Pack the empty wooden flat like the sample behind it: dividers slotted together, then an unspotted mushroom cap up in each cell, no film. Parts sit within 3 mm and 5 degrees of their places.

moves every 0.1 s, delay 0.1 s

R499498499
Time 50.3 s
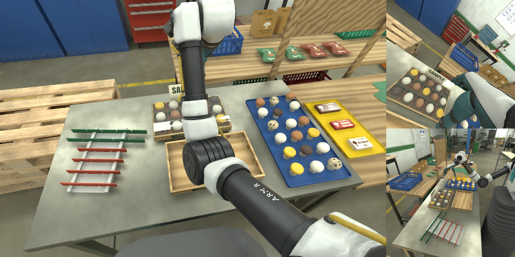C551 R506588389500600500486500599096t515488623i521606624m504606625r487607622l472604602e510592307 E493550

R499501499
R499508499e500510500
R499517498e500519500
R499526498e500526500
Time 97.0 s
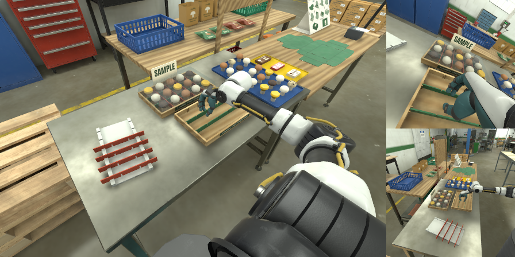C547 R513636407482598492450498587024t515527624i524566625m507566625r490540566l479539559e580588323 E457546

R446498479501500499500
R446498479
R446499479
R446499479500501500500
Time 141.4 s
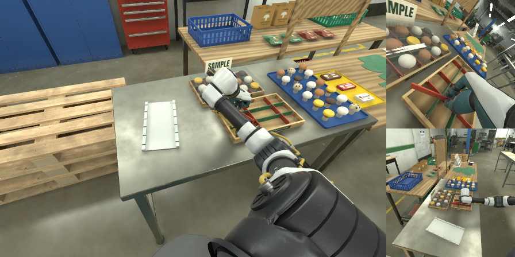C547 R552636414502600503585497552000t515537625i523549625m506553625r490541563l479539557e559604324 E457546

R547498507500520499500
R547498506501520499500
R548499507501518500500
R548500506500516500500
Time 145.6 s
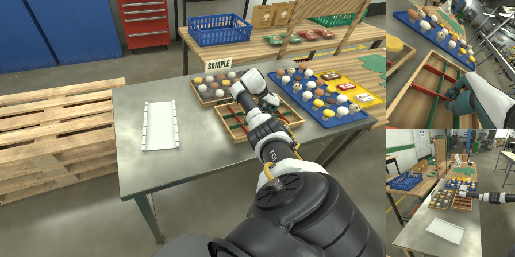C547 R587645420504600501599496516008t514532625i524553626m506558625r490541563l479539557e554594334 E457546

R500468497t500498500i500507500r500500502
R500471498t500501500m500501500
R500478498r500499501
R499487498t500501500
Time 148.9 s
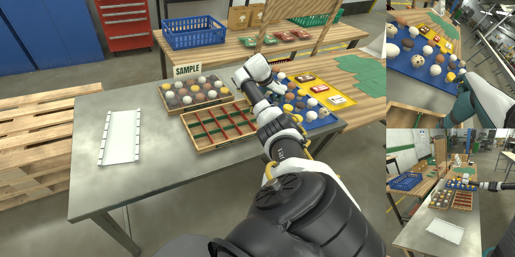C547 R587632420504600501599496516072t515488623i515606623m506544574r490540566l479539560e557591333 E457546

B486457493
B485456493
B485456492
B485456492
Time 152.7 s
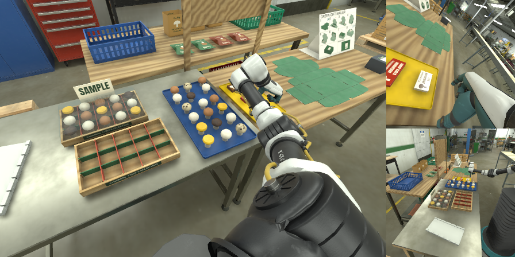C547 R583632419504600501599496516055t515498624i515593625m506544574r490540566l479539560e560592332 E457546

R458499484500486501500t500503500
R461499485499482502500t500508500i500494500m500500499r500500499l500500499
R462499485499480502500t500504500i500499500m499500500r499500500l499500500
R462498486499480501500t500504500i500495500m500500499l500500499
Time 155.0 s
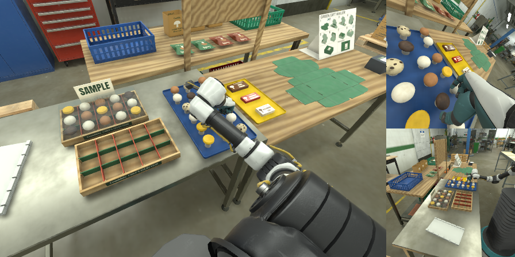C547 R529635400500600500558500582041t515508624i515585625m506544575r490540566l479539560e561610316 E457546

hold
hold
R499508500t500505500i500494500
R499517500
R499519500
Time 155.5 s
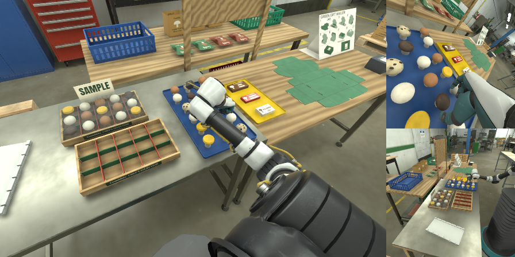C547 R529636400500600500558500582040t515509624i515584625m506544575r490540566l479539560e561611316 E457546

R500512499t500504500i500495500
R500505499i500495500
R500500499500501500500t500503500i500495500
R499498499t500504500i500495500
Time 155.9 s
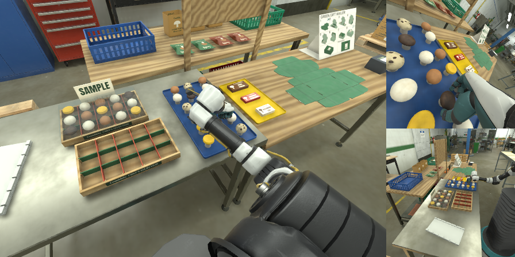C547 R529643400500600500558500582031t515514624i515577625m506544575r490540566l479539560e560613314 E457546

R499498499500500500500t500504500i500496500
Rt500504500i500495500
R500496499i500497500m500500499r500500499l500500499
R499488499t500505499i500495499m500500497r500500497l500500497
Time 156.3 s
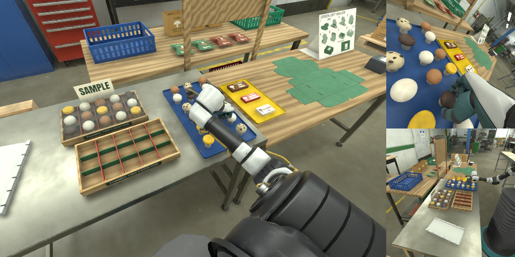C547 R529642400500600500558500581027t515517625i515573625m506544575r490540566l479539560e559613314 E457546

R498479499l501500497
R493468499500499500500t501507499i501493499m500500497r500500497
R485463498500497500500m500500497r500500497l501501497
R470470497500491500500m500500497r500500497
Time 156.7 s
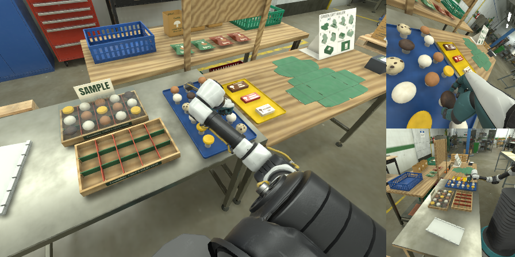C547 R528635400500600500558500582026t515517624i515572625m506544572r490540563l479539557e559611317 E457546

R457484496500485500500m500500497
R451494496500482500500m500500497r500501498l500501498
R451497496500481500500
R452498496500481500500
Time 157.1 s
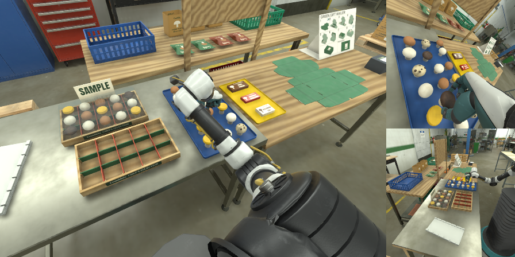C547 R513627399500600500542500591025t515518624i516572625m506544568r490540561l479540555e545615318 E457546

R453499495500481500500r499501499
R453499495501481500500
R451498495501481501500
R452498496500482501500
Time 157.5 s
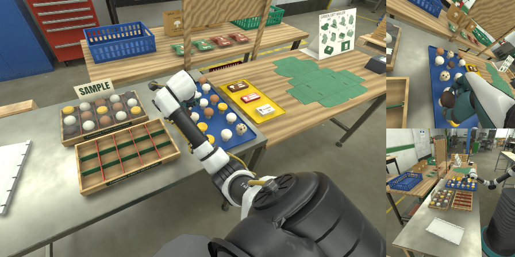C547 R493628397500600500516500599025t515518624i516572625m506544567r490541559l479541554e528619315 E457546

R453498496500482500500
R453498495500482500500
R455498495500483501500
R463498496500489501500
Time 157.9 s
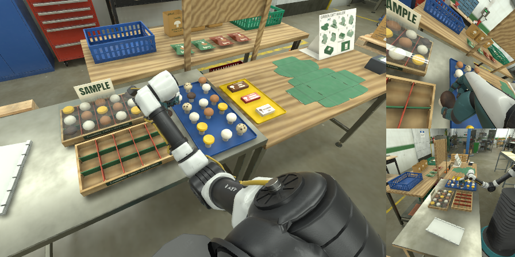C547 R474627396501600499489501599025t515518624i516572625m506544567r490541559l479541553e513618312 E457546

R473498497501494500500
R485498497
hold
R500498499500500501500
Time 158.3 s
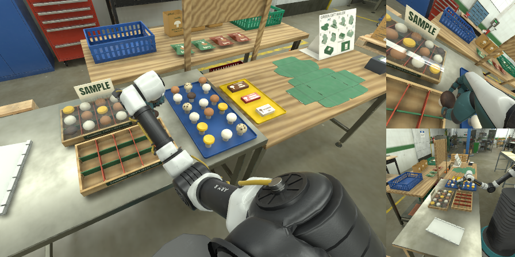C547 R462627395501600500478500598025t515518624i516572625m506544567r490541559l479541554e505616311 E457546

hold
hold
hold
hold
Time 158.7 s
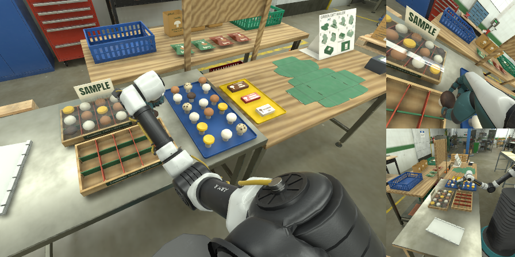C547 R462627395500600500478500598025t515518624i516572625m506544567r490541559l479541554e505616311 E457546

R500508498
R499519498
R499528498
R499528498
R500524498
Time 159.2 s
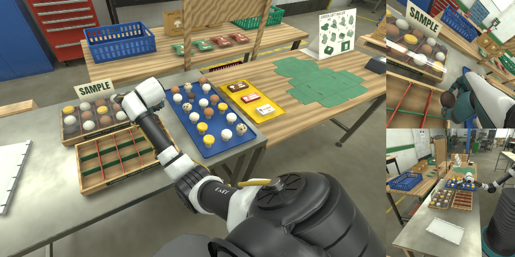C547 R461634395500600500478500598025t515518624i516572625m506544567r490541559l479541553e506617309 E457546

R500516498
R500506499
hold
R501499499
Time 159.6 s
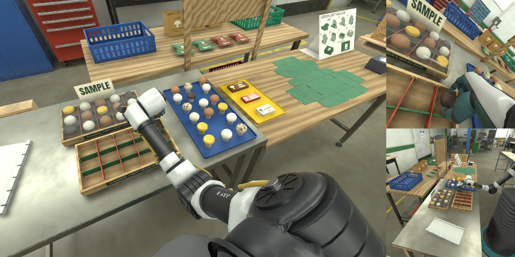C547 R461642395500600500478500598025t515518624i516571625m506544567r490541559l479541553e507619307 E457546

hold
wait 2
R500500499t500503500i500497500
Rt499500500i500499500
R500499499t500498500i500502500
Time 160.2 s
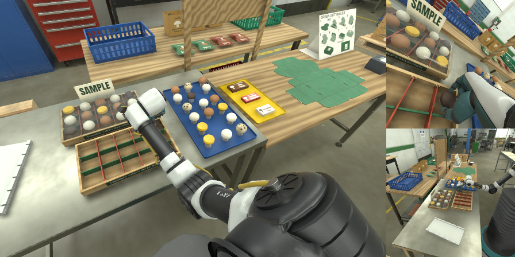C547 R461642395500600500478500598025t515517624i515572626m506544567r490541559l479541553e507619307 E457546

R500496499t500496500i500504500
R501486499t500490500i500513500m500500502r500500502l500499501
R505476499t500490500i500513500m500500504l500498503
R521475501500504500500t500495500i500509500m500500506
R538480504500508500500m500500505r500500502l501499503
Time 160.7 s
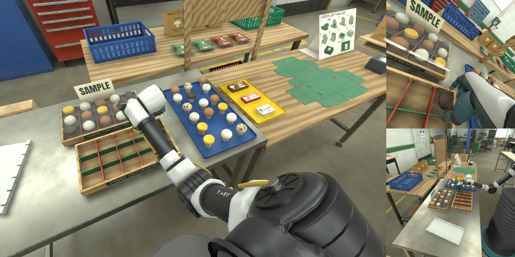C547 R462638395500600500478500598039t515509624i515583626m506544568r490541560l478540555e508619308 E457546

R548488506500513500500r500500502l501499502
R550494506500516500500m500500502r500500502l500500502
R549498506500519499500r500500502l500500502
R548498506500520499500r500500502
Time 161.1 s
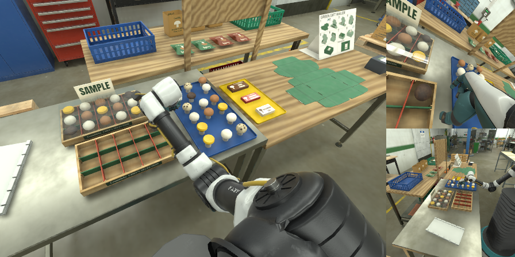C547 R480633398499600500495500600042t515508624i515585626m506544573r490541563l479539558e520619312 E457546

R547497506500519500500r500500502
R547498505500519500500
R548498506500519499500r500499501
R548498506500519499500r500499501
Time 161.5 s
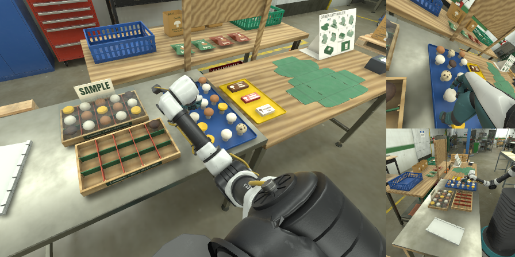C547 R499633401499600500522500597041t515508624i515585626m506544574r490541565l478539559e534618315 E457546

R549498506500519500500
R548498506500519500500
R548498506500520499500
R547498505500519499500
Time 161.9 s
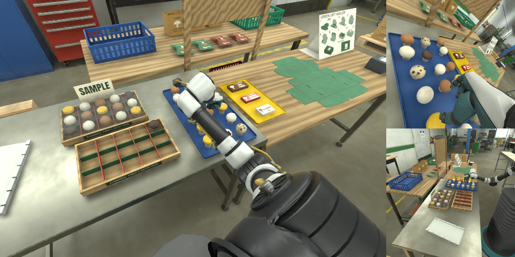C547 R519633404499600500548500588041t515508624i515585626m506544574r490540566l478539559e549613319 E457546

R547499505500517500500
R546500506500515500500
R537502504500510500500
R525504502
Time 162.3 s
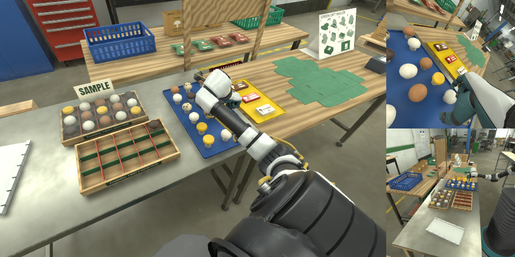C547 R539633407500600500568500573041t515508624i515585626m506544574r490540566l478539559e563605321 E457546

R512503501500501499500
hold
hold
hold
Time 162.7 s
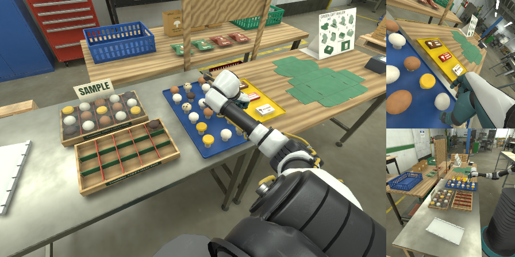C547 R546635408500600500571500570041t515508624i515585626m506544574r490540566l478539559e568602321 E457546

hold
hold
R500508499t500505500i500496500
R499517499
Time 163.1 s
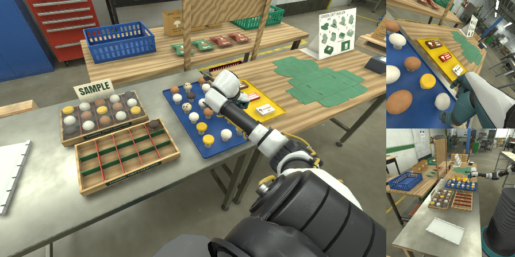C547 R546635408500600500571500570041t515508624i515585626m506544574r490540566l478539559e568602321 E457546

R499519498i500496500
R499511499t500503500i500496500
Rt500503500i500495500
R500500499t500503500i500495500
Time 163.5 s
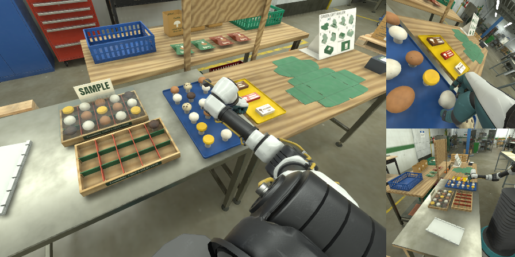C547 R546642408500600500571500570034t515513624i515580626m506544574r490540566l478539559e566605319 E457546

Rt500504500i500495500
Rt500504500i500495500
Rt500504500i500494500
R499498499t500499500i500499500
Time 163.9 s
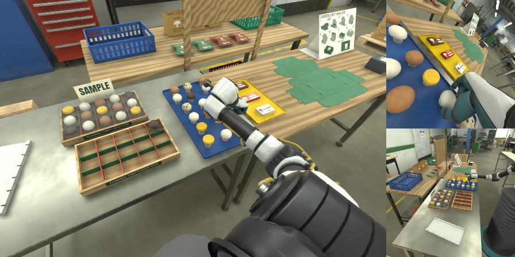C547 R546642408500600500571500570027t515517625i515574626m506544574r490540566l478539559e566605319 E457546

Rt500504499i500495499m500500499r500500499
R499496499t500506499i500494499m500500497r500500497l501501498
R500488499t500507499
R499478499i500494499m500500497r500500497l501500497
R493468497t501507500m500500497r500500497l500500498
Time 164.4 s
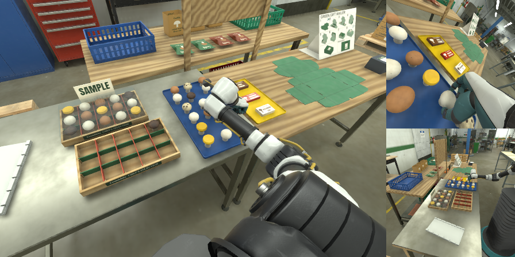C547 R546641408500600500571500570026t515518624i515573626m506544572r490540564l479540558e567605319 E457546

R484463496500498500500m500500497l500500498
R469471493500492500500i501494499m500500497r500501498l500501498
R455484490500487500500
R450494488500483500500
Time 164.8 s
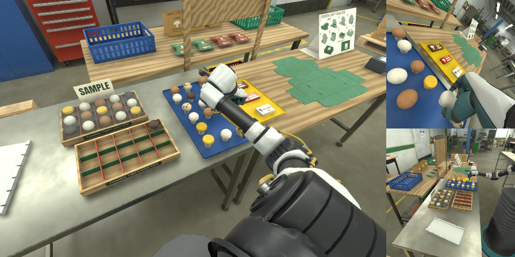C547 R539628407500600500568500573025t515518625i515573625m507544568r490540561l479540555e565603322 E457546

R448497489500481500500t500505499m500500499r500501498l500500499
R450498490500481500500
R450499489500481500500
R450499489500481500500
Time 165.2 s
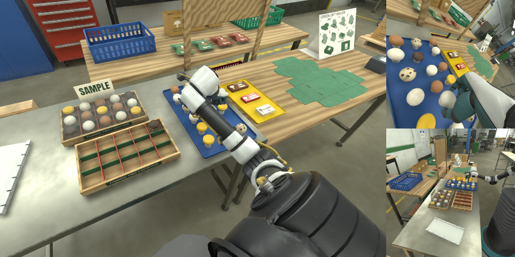C547 R519627402500600500548500588025t515518625i515572625m507544567r490541559l478540554e549612320 E457546

R450498489500481501500
R451498489500482501500
R451498488500482500500
R451499489500481500500
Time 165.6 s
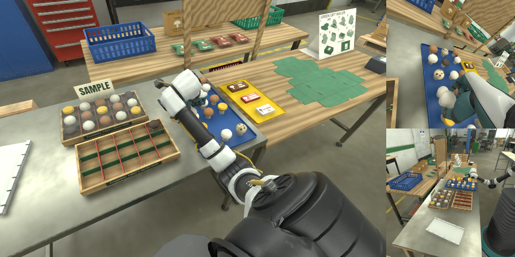C547 R499627398500600500522500597025t515518624i515572625m507544567r490541559l478540554e533618316 E457546

R451498489500481500500
R451499489501481500500
R450498488501481501500
R451498488500481501500
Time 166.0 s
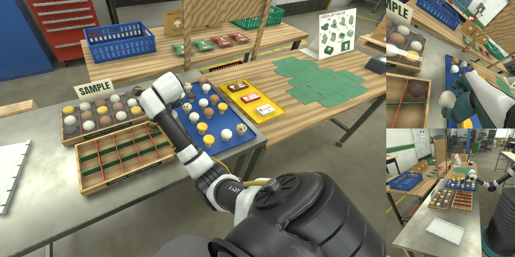C547 R478627394501600500495500600025t515518624i515572625m507544567r490541559l478540554e517619311 E457546

R452498489500482500500
R452498489500484500500
R454498489500486500500
R463498491500491501500
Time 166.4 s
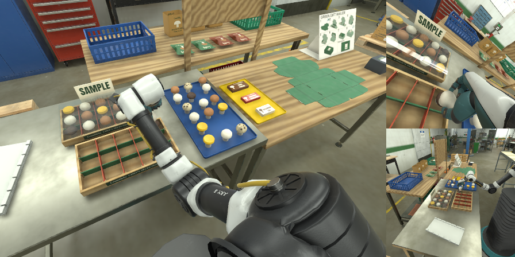C547 R458627390501600500470500595025t515518624i515572625m507544567r490541559l478540554e503617307 E457546

R473498493500496501500
R486498496
hold
R500498499501500500500
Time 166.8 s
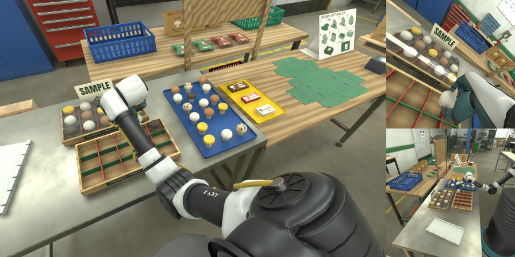C547 R446627387500600500462500592025t515518624i515572625m507544567r490541559l478540554e495614305 E457546

hold
hold
hold
hold
R501508498
